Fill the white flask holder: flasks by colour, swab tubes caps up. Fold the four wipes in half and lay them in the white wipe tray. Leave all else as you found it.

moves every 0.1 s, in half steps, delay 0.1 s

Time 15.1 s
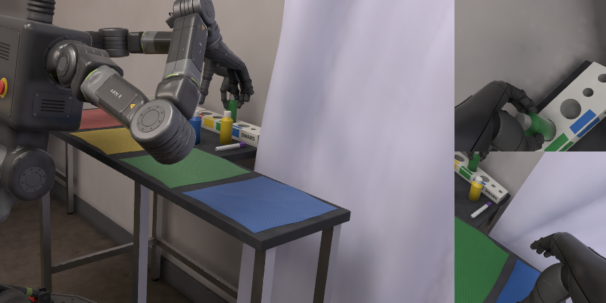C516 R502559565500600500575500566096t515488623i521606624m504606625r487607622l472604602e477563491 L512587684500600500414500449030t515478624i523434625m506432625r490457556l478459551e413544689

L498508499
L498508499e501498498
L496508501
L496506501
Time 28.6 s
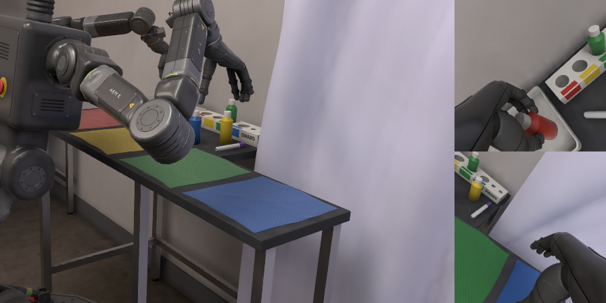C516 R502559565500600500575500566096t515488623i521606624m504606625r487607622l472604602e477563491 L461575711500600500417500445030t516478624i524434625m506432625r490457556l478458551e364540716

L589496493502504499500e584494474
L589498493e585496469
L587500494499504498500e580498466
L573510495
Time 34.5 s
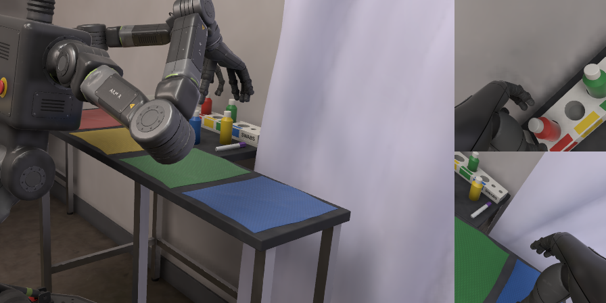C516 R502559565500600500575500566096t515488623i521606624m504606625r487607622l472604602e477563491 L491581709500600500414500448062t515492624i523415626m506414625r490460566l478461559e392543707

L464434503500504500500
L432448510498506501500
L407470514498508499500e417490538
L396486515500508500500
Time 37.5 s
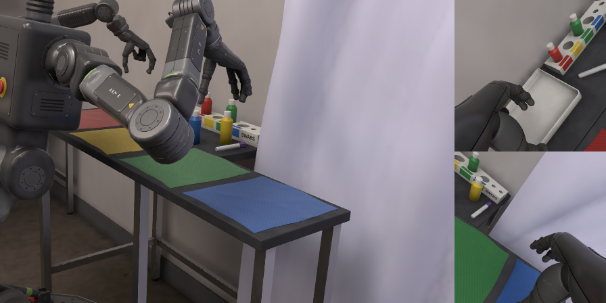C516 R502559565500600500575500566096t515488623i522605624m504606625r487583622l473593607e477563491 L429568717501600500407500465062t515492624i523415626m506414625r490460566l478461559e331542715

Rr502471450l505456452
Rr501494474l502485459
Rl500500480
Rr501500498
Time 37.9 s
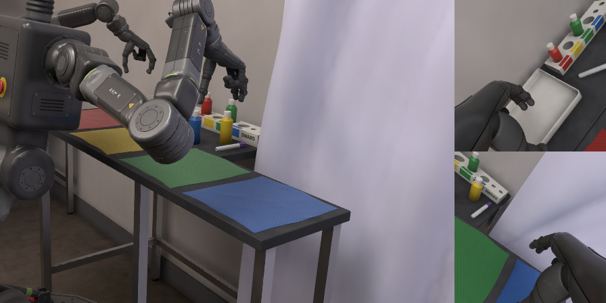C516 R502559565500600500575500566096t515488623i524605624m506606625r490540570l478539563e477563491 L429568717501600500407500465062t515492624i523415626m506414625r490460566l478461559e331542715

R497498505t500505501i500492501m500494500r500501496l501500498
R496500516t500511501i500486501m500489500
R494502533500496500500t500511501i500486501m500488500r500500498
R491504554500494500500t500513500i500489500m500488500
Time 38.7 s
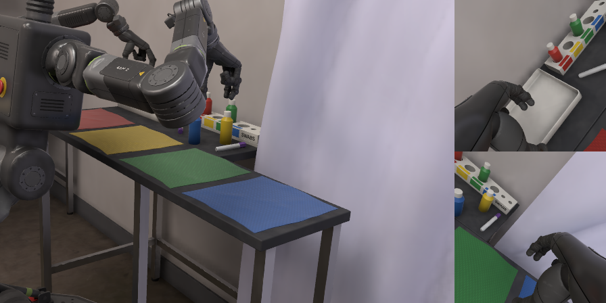C516 R500561583500600499572501570068t515505624i524587626m506588625r490540566l479539560e481545492 L429568717501600500407500464062t515492624i523415626m506414625r490460566l478461559e331542715

R483506600502492499500t500502500i500499500m500498500r500500499l500501500e524374560
R485508601502492499500t500504500i500497500m500496500l500500499e526388576
R487508601502492499500t500498500i500501500m500499500r500500501l500500501e525404587
R489506600502492499500i500501500r500500501e523418595
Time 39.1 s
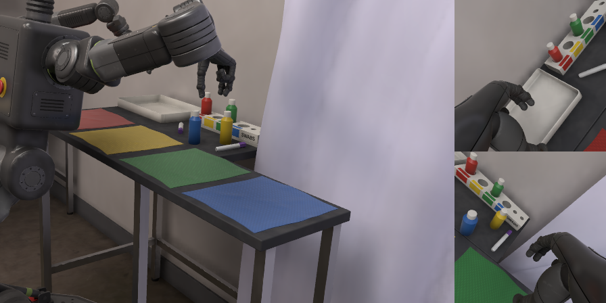C516 R497563603500600499568501574062t515509624i524585625m506586625r490540566l479539559e486519504 L429568717501600500407500464062t515492624i523415626m506414625r490460566l478461559e331542715

R493508599502490499500
R501510599504490499500
R513512598504492499500
R525512595502492501500
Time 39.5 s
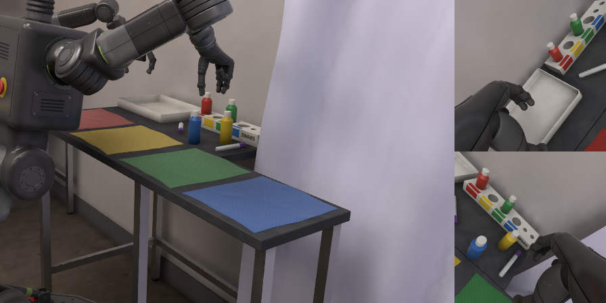C516 R496565624500600499563501578064t515508624i524586625m506587625r490540566l479539560e491504525 L429568718501600500407500464062t515492624i523415626m506414625r490460566l478461559e331542715

R535514592502492501500
R542516590502492499500e521508586
R542518582502492499500e528532573
R539520570502494499500e525536564
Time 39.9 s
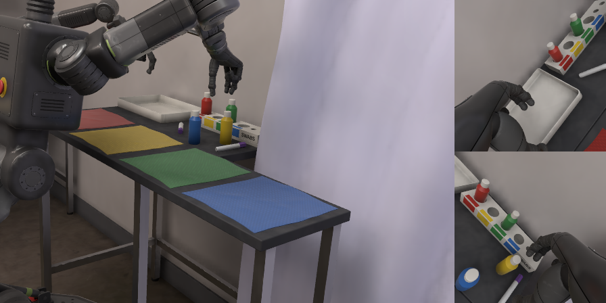C516 R503569643500600499558501581064t515507624i524586625m506587625r490540566l479539560e494502544 L429568718501600500407500465062t515492624i523415626m506414625r490460566l478461559e331542715

R529522546504496499500e516528545
R514520523
R503516503
hold
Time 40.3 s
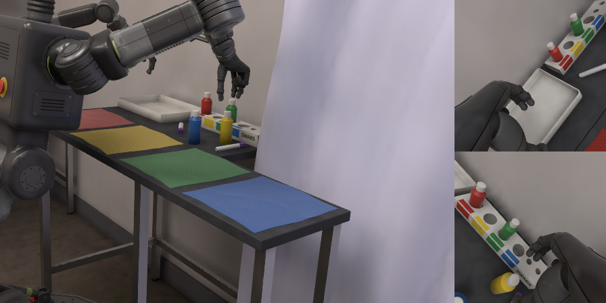C516 R508574652500600500556500583064t515507624i524586625m506587625r490540566l479539560e498507554 L429568718501600500407500464062t515492624i523415626m506414625r490460566l478461559e330542715

hold
hold
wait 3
R501496496
hold
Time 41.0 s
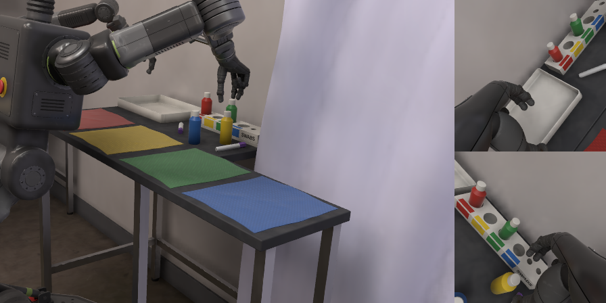C516 R508574652500600500556500583064t515507624i524586625m506587625r490540566l479539560e498508554 L429568718501600500407500464062t515492624i523415626m506414625r490460566l478461559e331542715

hold
hold
R496494491
R492490479500502500500
R487480458500504500500
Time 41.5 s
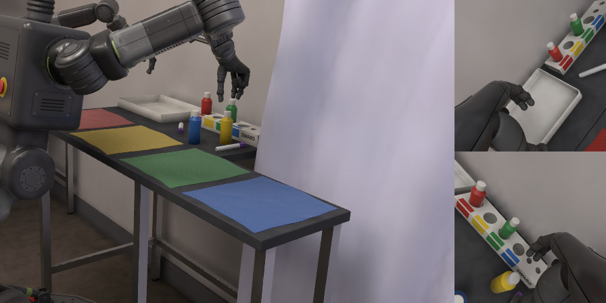C516 R508573651500600500556500583064t515507624i524586625m506587625r490540566l479539560e498508553 L429568718501600500407500465062t515492624i523415626m506414625r490460566l478461559e331542715

R480472441500504500500
R476464424498506501500
R474462416498508501500
R475462412498508501500
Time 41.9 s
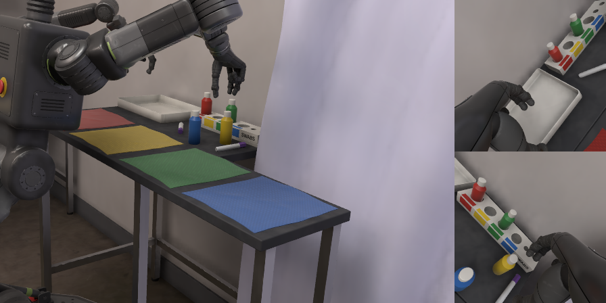C516 R504568638500600500559500581064t515507624i524586625m506587625r490540566l479539560e496506542 L429568718501600500407500465062t515492624i523415626m506414625r490460566l478461559e330542715

R478464411498506501500e485516411
R486470407498506501500
R495474402500506500500
R503480400498508501500
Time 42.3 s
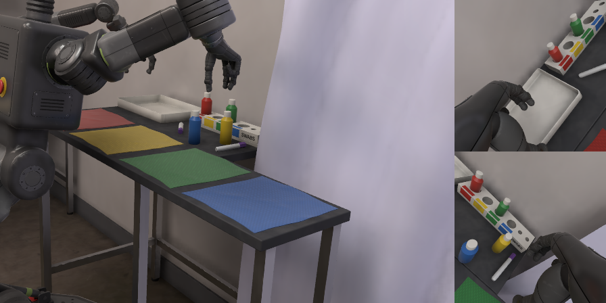C516 R500561619500600500563500578064t515507624i524586625m506587625r490540566l479539560e492508524 L429568718501600500407500465062t515492624i523415626m506414625r490460566l478461559e331542715

R508484399498508501500
R513488401498506501500
R516490403498506501500
R514492412498506501500
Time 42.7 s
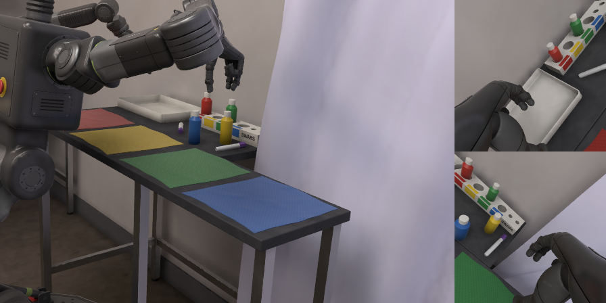C516 R502558599500600500567499574064t515507624i524586625m506587625r490540566l479539560e487521505 L429568717501600500407500465062t515492624i523415626m506414625r490460566l478461559e331542715

R511492423
R508494444498502501500
R505496465498502501500
R502496483
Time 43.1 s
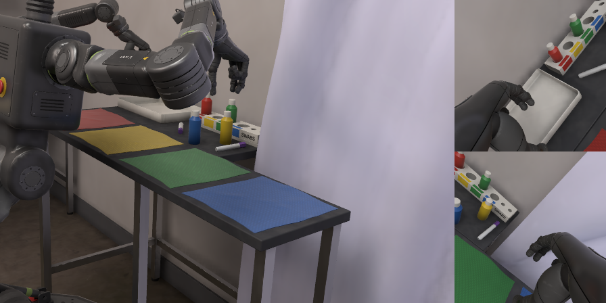C516 R505557585500600500569500573064t515507624i524586625m506587625r490540566l479539560e483537495 L429568717501600500407500465062t515492624i523415626m506414625r490460566l478461559e331542715

hold
hold
R500500500
hold
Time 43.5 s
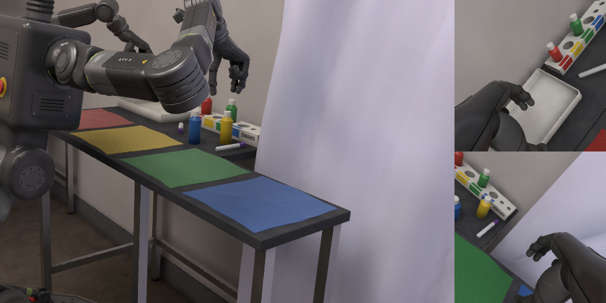C516 R505557584500600500569500572064t515507624i524586625m506587625r490540566l479539560e483539494 L429568717501600500407500464062t515492624i523415626m506414625r490460566l478461559e331542715

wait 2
R501498498500502500500
R503500495502504501500
R505502495503504503500
R505504495503506503500
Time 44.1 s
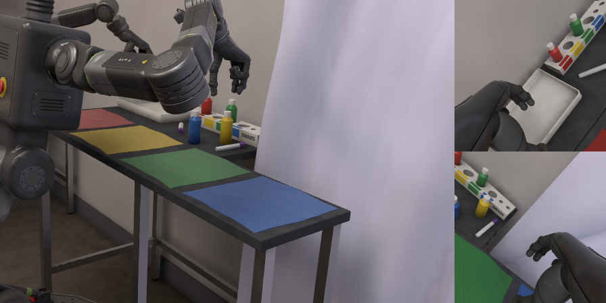C516 R505557584500600500570500571064t515507624i524586625m506587625r490540566l479539560e482540494 L429568717501600500407500465062t515492624i523415626m506414625r490460566l478461559e331542715

R507506494505506503500
R507508494505506505500
R509508494505506505500
R509510496505508505500e498522499
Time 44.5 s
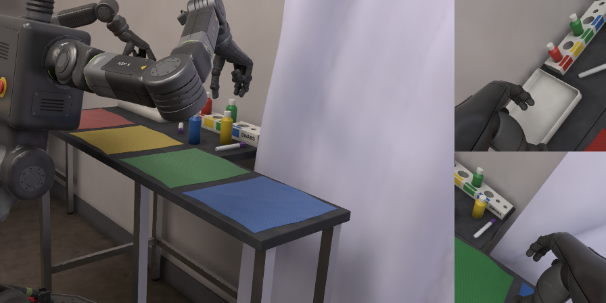C516 R507559583497600503573500568064t515507624i524586625m506587625r490540566l479539560e482543493 L429568717501600500407500465062t515492624i523415626m506414625r490460566l478461559e331542715

R508512500508506506500e498524499
R507512504508506508500
R506512507508506508500
R503514512508504508500
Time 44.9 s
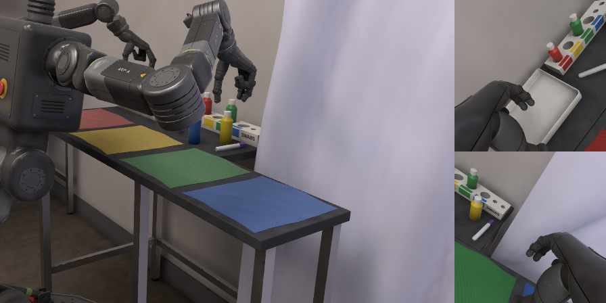C516 R509562583492599509576500565064t515507624i524586625m506587625r490540566l479539560e481547492 L429568717501600500407500465062t515492624i523415626m506414625r490460566l478461559e331543715

R503516518508502508500
R500514525508500508500
R497514530506498507500e505482505
R495512536506498507500e506466507
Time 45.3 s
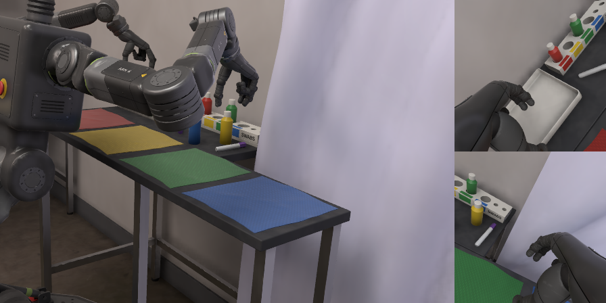C516 R509565587486598514577501564064t515507624i524586625m506587625r490540566l479539560e481547492 L429568717501600500407500464062t515492624i523415626m506414625r490460566l478461559e331543715

R494510541506496507500
R491506546505494505500
R488504549505492503500
R485500554502492501500
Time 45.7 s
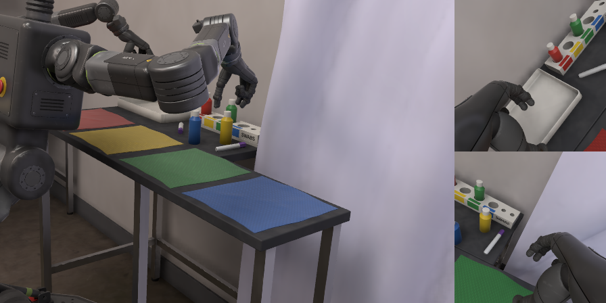C516 R508567595481597517575503566064t515507624i524586625m506587625r490540566l479539560e484538495 L429568717501600500407500464062t515492624i523415626m506414625r490460566l478461559e331542715

R483498554500490500500
R481496555499490498500
R481494553499490496500
R480492549497490495500
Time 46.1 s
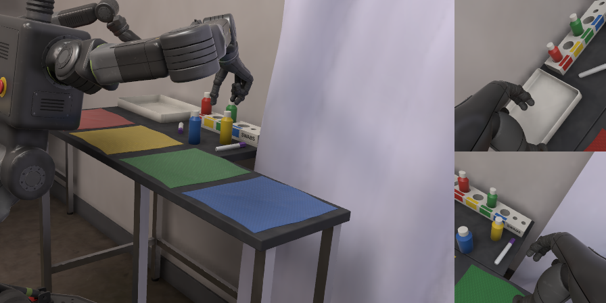C516 R505568606480597516570503571064t515507624i524586625m506587625r490540566l479539560e487526503 L429568717501600500407500464062t515492624i523415626m506414625r490460566l478461559e331542715

R481490544496490493500
R482490542496490491500
R483490538495492489500
R484490533493494489500
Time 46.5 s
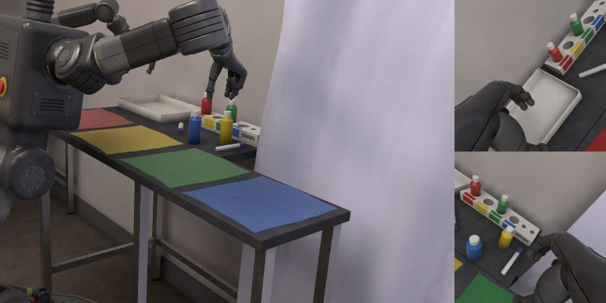C516 R501566616484598511565502576064t515507624i524586625m506587625r490540566l479539560e490514513 L429568717501600500407500464062t515492624i523415626m506414625r490460566l478461559e331542715

R487490528493494489500
R488488526493494489500
R491490521493496489500
R492490517495498489500
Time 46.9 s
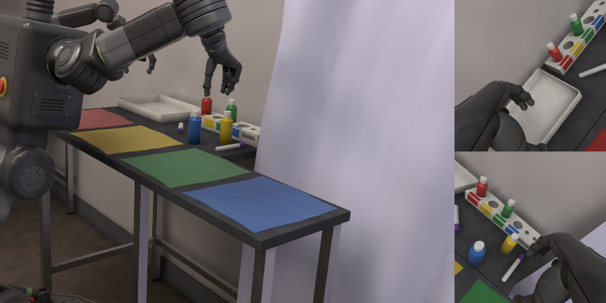C516 R499565622490599506562501579064t515507624i524586625m506587625r490540566l479539560e490506521 L429568718501600500407500465062t515492624i523415626m506414625r490460566l478461559e331542715

R495492512496498491500
R496492509496498493500
R498494507496498493500
R497494505497500495500
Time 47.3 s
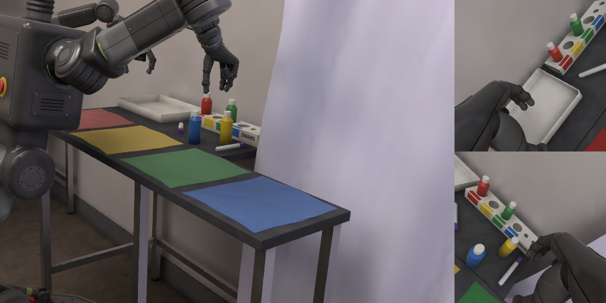C516 R498563625497600502560501580064t515507624i524586625m506587625r490540566l479539560e490501527 L429568718501600500407500465062t515492624i523415626m506414625r490460566l478461559e331542715

R499496502499500496500
hold
hold
hold
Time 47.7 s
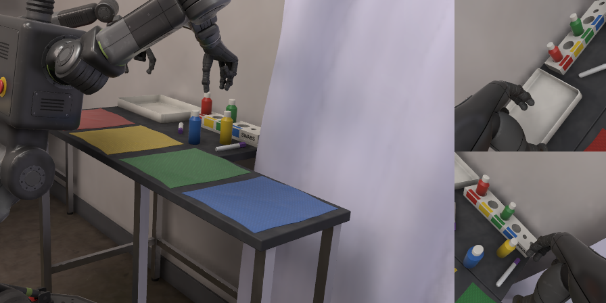C516 R498563626500600500560500580064t515507624i524586625m506587625r490540566l479539560e489500529 L429568718501600500407500465062t515492624i523415626m506414625r490460566l478461559e331542715

hold
hold
R498498499
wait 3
R499498490500498500500
R501502479500494500500
R506506459500490500500
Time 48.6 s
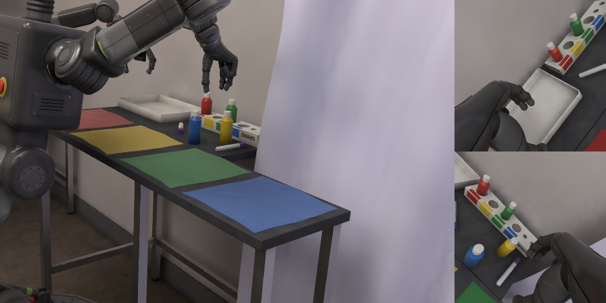C516 R498563625500600500559500580064t515507624i524586625m506587625r490540566l479539560e489500528 L429568718501600500407500464062t515492624i523415626m506414625r490460566l478461559e331542715

R509510442500486500500
R512512427500482500500
R512514418500478500500
R514516413498478501500
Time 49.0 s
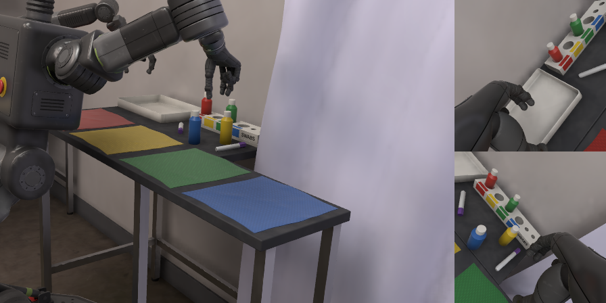C516 R500566613500600500550500586064t515507624i524586625m506587625r490540566l479539560e489509515 L429568718501600500407500465062t515492624i523415626m506414625r490460566l478461559e331542715

R513516416498478501500
R513516416498476501500
R513516416498476501500
R513516416498478501500
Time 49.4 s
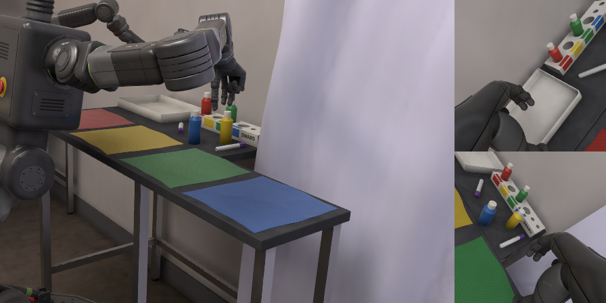C516 R503569596500600500535500594064t515507624i524586625m506587625r490540566l479539560e485530498 L429568717501600500407500465062t515492624i523415626m506414625r490460566l478461559e331542715

R513516416499478498500
R511514423499480498500e468600482
R509512433498482501500e472572489
R506508453496488501500
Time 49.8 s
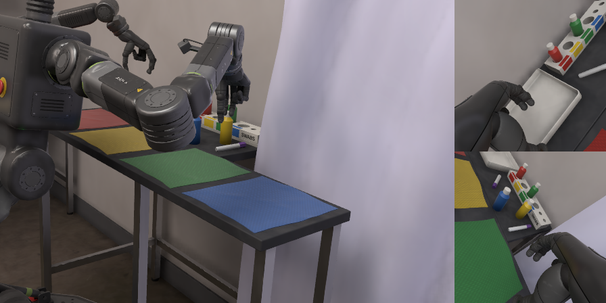C516 R506573580500600501521499598064t515507624i524586625m506587625r490540566l479539560e478556491 L429568717501600500407500465062t515492624i523415626m506414625r490460566l478461559e331542715

R504502470498492501500
R502500485
hold
hold
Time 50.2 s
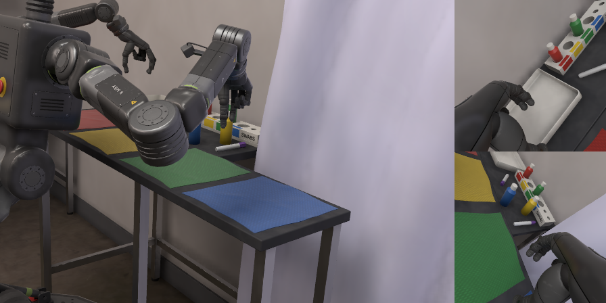C516 R507574574500600500516500599064t515507624i524586625m506587625r490540566l479539560e475563490 L429568717501600500407500464062t515492624i523415626m506414625r490460566l478461559e331542715

hold
hold
hold
Re504512507
Re508526514
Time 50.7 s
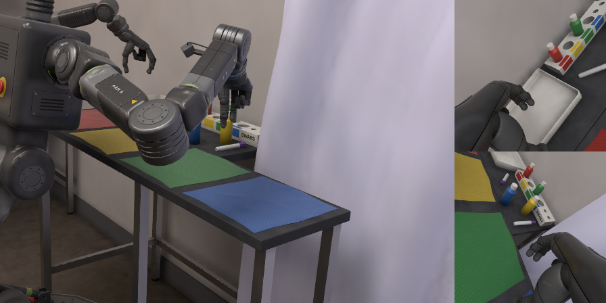C516 R507574574500600500516500599064t515507624i524586625m506587625r490540566l479539560e476563490 L429568717501600500407500465062t515492624i523415626m506414625r490460566l478461559e331542715

R500498500e510536522
Re511540526
Re512542530
Re513544534
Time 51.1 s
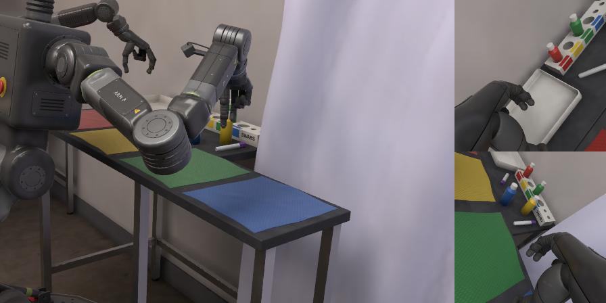C516 R507574574500600500516500599064t515507624i524586625m506587625r490540566l479539560e477570494 L429568717501600500407501465062t515492624i523415626m506414625r490460566l478461559e331542715

Re515546540
Re514548546
Re515546550
Re510530537
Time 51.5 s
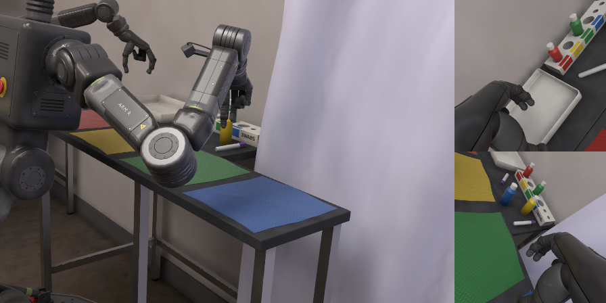C516 R507574574500600500516500599064t515507624i524586625m506587625r490540566l479539560e480579502 L429568717501600500407500465062t515492624i523415626m506414625r490460566l478461559e331542715

hold
hold
hold
R498498507
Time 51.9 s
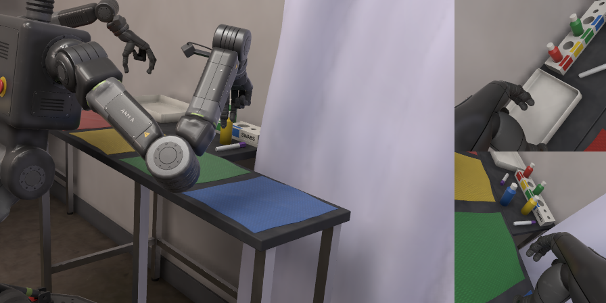C516 R507574574500600500516500599064t515507624i524586625m506587625r490540566l479539560e481583507 L429568717501600500407500465062t515492624i523415626m506414625r490460566l478461559e331542715

R497498519499502498500e505478486
R496498538499504498500e509460479
R491500554500506500500e518454489
R491498569502510499500e527460507
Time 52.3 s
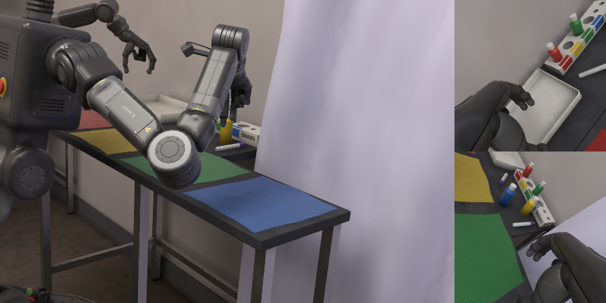C516 R507574578500600499517501599064t515507624i524586625m506587625r490540566l479539560e482579504 L429568717500600500407500464062t515492624i523415626m506414625r490460566l478461559e331542715

R490498579502510499500e538462525
R489498586502510499500e543476546
R491500585502512499500e543500567
R491498585502512499500
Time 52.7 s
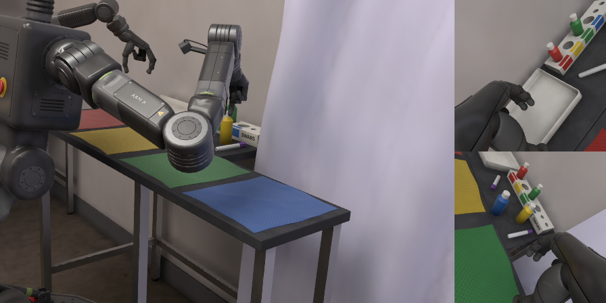C516 R505574593500600499523501597064t515507624i524586625m506587625r490540566l479539560e490571509 L429568717500600500407500464062t515492624i523415626m506414625r490460566l478461559e331542715

R489498586502510499500
R489498586502510499500
R493498583502512499500
R497498583502514499500
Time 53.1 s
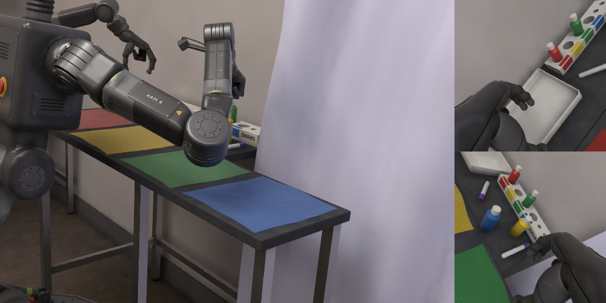C516 R503575611500600499531501595064t515507624i524586625m506587625r490540566l479539560e497574527 L429568718500600500407500464062t515492624i523415626m506414625r490460566l478461559e331542715

R501498581501514498500
R505498581501514498500
R509498582500516500500
R513498581500518500500
